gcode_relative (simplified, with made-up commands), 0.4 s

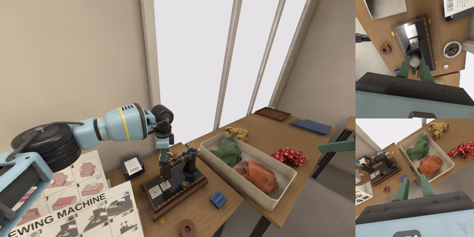R 376 -409 1249, 66 17 -73, 24 -97 -1, 30. L 522 70 1063, -1 1 -100, 100 9 -1, 24. Base. Camera 116 2 1464, 89 2 -45, 2 -100 0

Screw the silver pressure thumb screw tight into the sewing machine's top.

T2 G91 G1 X-0.5 Y0.1 Z-7.2 A0.1 B-0.3 C-11.0 S18.5
